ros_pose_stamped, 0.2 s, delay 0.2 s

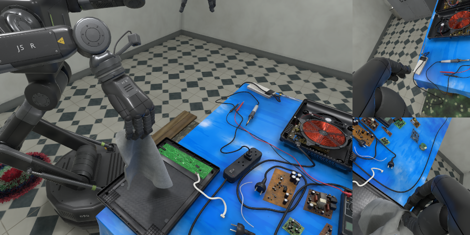R 380 -497 301, -7 6 -100, 74 -67 -9, 2, tips 17 41 122, 21 58 125, 3 58 125, -12 53 122, -28 55 109. L 600 -3 447, -1 0 -100, -100 0 1, 96, tips 15 12 123, 21 -106 124, 4 -106 125, -13 -107 122, -28 -104 102. Camera 428 -914 667, 8 77 -63, 99 -10 0
right_pose: {position: {x: 0.3797, y: -0.4974, z: 0.3013}, orientation: {x: -0.913, y: -0.405, z: 0.018, w: 0.043}}
right_gripper: {position: 0.0020}
right_thumb: {thumb_x: 0.0168, thumb_y: 0.0413, thumb_z: 0.1221}
right_index: {index_x: 0.0212, index_y: 0.0584, index_z: 0.1253}
right_middle: {middle_x: 0.0034, middle_y: 0.0581, middle_z: 0.1250}
right_ring: {ring_x: -0.0123, ring_y: 0.0532, ring_z: 0.1216}
right_little: {little_x: -0.0281, little_y: 0.0546, little_z: 0.1088}
left_pose: {position: {x: 0.6000, y: -0.0035, z: 0.4469}, orientation: {x: 0.707, y: -0.707, z: -0.003, w: 0.001}}
left_gripper: {position: 0.0960}
left_thumb: {thumb_x: 0.0151, thumb_y: 0.0120, thumb_z: 0.1231}
left_index: {index_x: 0.0211, index_y: -0.1057, index_z: 0.1242}
left_middle: {middle_x: 0.0040, middle_y: -0.1062, middle_z: 0.1253}
left_ring: {ring_x: -0.0125, ring_y: -0.1069, ring_z: 0.1215}
left_little: {little_x: -0.0281, little_y: -0.1044, little_z: 0.1022}

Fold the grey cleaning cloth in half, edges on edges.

right_pose: {position: {x: 0.3932, y: -0.5267, z: 0.3120}, orientation: {x: -0.906, y: -0.420, z: 0.023, w: 0.045}}
right_gripper: {position: 0.0000}
right_thumb: {thumb_x: 0.0164, thumb_y: 0.0512, thumb_z: 0.1181}
right_index: {index_x: 0.0210, index_y: 0.0500, index_z: 0.1221}
right_middle: {middle_x: 0.0045, middle_y: 0.0544, middle_z: 0.1231}
right_ring: {ring_x: -0.0123, ring_y: 0.0531, ring_z: 0.1216}
right_little: {little_x: -0.0280, little_y: 0.0550, little_z: 0.1088}
left_pose: {position: {x: 0.6002, y: -0.0036, z: 0.4468}, orientation: {x: 0.707, y: -0.707, z: -0.003, w: 0.001}}
